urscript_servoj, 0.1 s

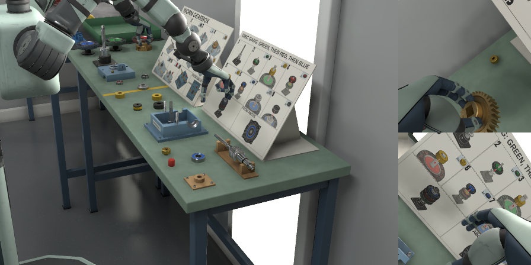R joints 142 -8 -15 108 -16 2 3, 562 -228 126, -1 0 -100, 100 0 -1, 70, tips 13 -2 105, 20 80 105, 5 80 105, -8 34 55. L joints 122 53 32 63 36 -9 -50, 597 540 101, 0 0 -100, -92 -39 0, 23, tips 12 -21 105, 22 -55 106, 5 -57 106, -9 -36 47. Torso joints 754. Base. Camera -105 -1570 695, 38 83 -42, 91 -41 1
servoj([2.4785, -0.1321, -0.2573, 1.8800, -0.2810, 0.0292, 0.0510]) # right
rq_move(35) # right
set_thumb([0.013, -0.002, 0.105]) # right
set_index([0.020, 0.080, 0.105]) # right
set_middle([0.005, 0.080, 0.105]) # right
set_ring([-0.008, 0.034, 0.055]) # right
servoj([2.1260, 0.9307, 0.5504, 1.0939, 0.6364, -0.1614, -0.8704]) # left
rq_move(183) # left
set_thumb([0.012, -0.021, 0.105]) # left
set_index([0.022, -0.055, 0.106]) # left
set_middle([0.005, -0.057, 0.106]) # left
set_ring([-0.009, -0.036, 0.047]) # left
set_torso([0.754])
set_base([0.000, 0.000, 0.0000])

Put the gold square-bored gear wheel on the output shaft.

servoj([2.4789, -0.1311, -0.2582, 1.8817, -0.2819, 0.0307, 0.0494]) # right
rq_move(34) # right
set_middle([0.005, 0.081, 0.105]) # right
servoj([2.1329, 0.9317, 0.5497, 1.0979, 0.6409, -0.1595, -0.8709]) # left
rq_move(231) # left
set_thumb([0.016, -0.047, 0.095]) # left
set_index([0.018, -0.041, 0.101]) # left
set_middle([0.005, -0.044, 0.100]) # left
set_base([0.000, 0.000, 0.0001])
